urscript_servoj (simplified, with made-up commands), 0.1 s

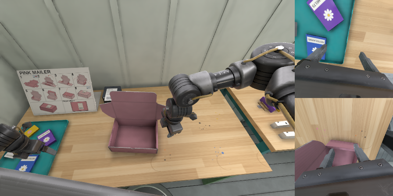R joints 93 8 -109 117 -69 -12 83, 414 -46 158, 9 8 -99, -90 -42 -11, 60. L joints 88 98 -121 123 -58 -19 -63, 240 541 91, 5 0 -100, 12 -99 0, 102. Torso joints 820. Base. Head 8 49. Camera 127 11 713, 65 9 -76, 14 -99 0
right: servoj([1.6239, 0.1315, -1.9019, 2.0382, -1.2101, -0.2056, 1.4420])
right: rq_move(115)
left: servoj([1.5313, 1.7047, -2.1165, 2.1478, -1.0096, -0.3246, -1.1013])
left: rq_move(18)
set_torso([0.820])
set_base([0.000, 0.000, 0.0000])
set_head([0.1385, 0.8615])

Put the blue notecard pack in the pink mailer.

right: servoj([1.6264, 0.1678, -1.8807, 2.0522, -1.2089, -0.1929, 1.5701])
left: servoj([1.5214, 1.8103, -2.1098, 1.9815, -1.0011, -0.2214, -1.3442])
set_torso([0.819])
set_base([0.000, 0.000, 0.0003])
